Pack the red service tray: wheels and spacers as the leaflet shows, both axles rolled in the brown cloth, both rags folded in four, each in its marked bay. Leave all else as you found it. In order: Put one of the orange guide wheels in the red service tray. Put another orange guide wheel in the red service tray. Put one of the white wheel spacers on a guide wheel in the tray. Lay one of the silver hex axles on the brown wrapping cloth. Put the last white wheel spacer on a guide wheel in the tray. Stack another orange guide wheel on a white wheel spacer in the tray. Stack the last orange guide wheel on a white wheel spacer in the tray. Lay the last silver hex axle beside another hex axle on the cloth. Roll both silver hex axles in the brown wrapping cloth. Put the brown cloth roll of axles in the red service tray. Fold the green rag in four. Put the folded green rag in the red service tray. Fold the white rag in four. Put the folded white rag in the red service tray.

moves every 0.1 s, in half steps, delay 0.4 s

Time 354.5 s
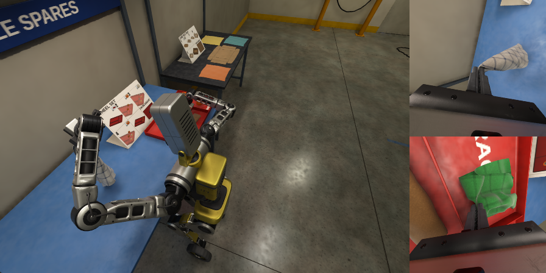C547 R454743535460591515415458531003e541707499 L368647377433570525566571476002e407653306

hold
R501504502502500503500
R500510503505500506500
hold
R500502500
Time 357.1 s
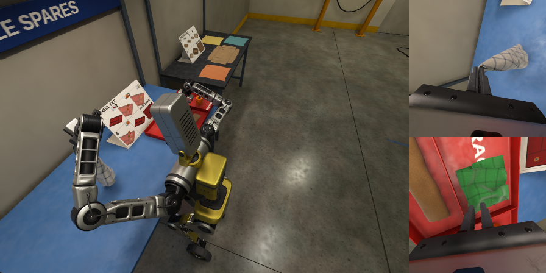C547 R456728538471595510411469534014e534701504 L368647377433570525566571476002e407653306

hold
hold
R487506500499504498500
R472512499496508495500
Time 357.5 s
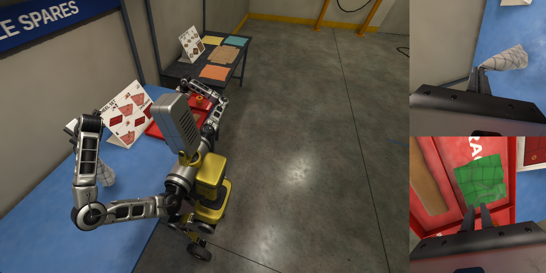C547 R455724540477597509409475534014e528698506 L368647377433570525566571476002e407653306

R459518499495510491500
R450520498494514489500
R445522497493516490500
R445524497493514490500e437474510
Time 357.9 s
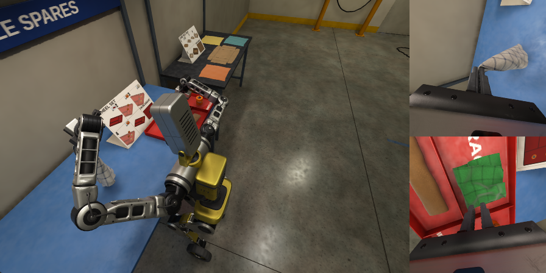C547 R454724540477597509410476535014e527697507 L369647377433570525566571476002e407653306

R448526497494514489500
R450526498494512489500
R456536499494506489500
R460542501496502488500
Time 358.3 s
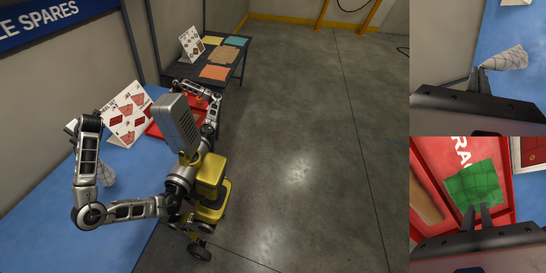C547 R443729540485599506412484545014e516693510 L368647377433570525566571476002e407653306

R470550500498500491500
R477552500498500494500
R487542500
R493530500
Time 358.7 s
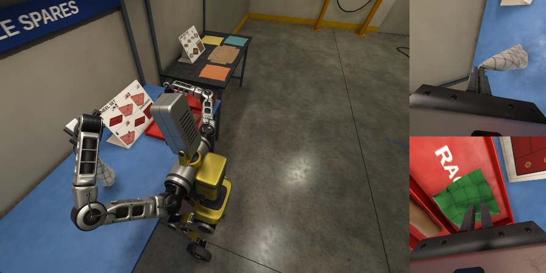C547 R432735539494600502415494552014e502689511 L368647377433570525566571476002e407653306

R500516500
hold
hold
hold
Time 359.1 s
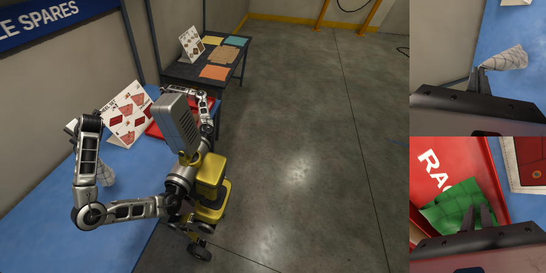C547 R427746539500600500415500553014e493690510 L368647377433570525566571476002e407653306

hold
hold
R500502500
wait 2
R500502500
hold
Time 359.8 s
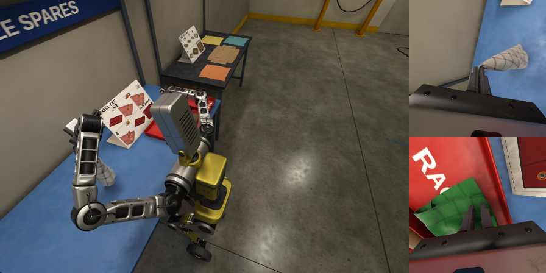C547 R427748539500600500415500553014e494691511 L368647377433570525566571476002e407653306

hold
hold
R499500498500498500500
R496502495500494500500
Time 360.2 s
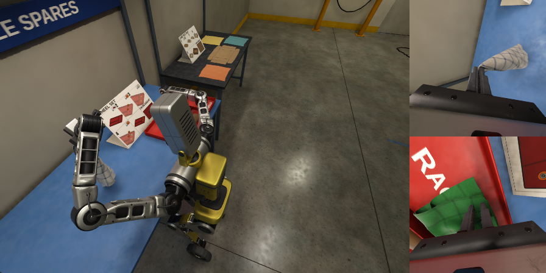C547 R427748539500600500415500553014e494691511 L368647377433570525566571476002e407653306

R494502492500492500500
R494500489500492500500
R494500489500492500500
R494500489500492500500
R494502489500492500500
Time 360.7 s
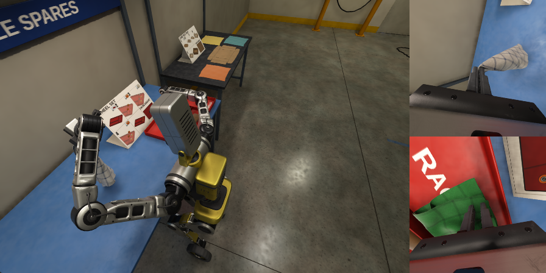C547 R427749539500600500414500550014e493691511 L368647377433570525566571476002e407653306

R494502489500492500500
R495502494
R498502497500498500500
hold
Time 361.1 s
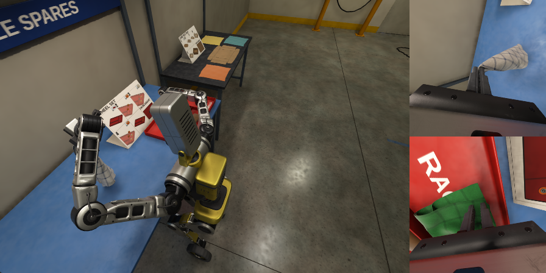C547 R425749536500600500411500545014e493691511 L368647377433570525566571476002e407653306

hold
R500500500
hold
R500502500
